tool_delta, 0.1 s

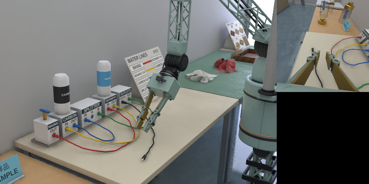R 34 640 1428, -44 72 -54, -78 -1 62, 29. Camera 748, 1 32 95, 100 -2 0

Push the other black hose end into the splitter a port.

R511469529515506488500
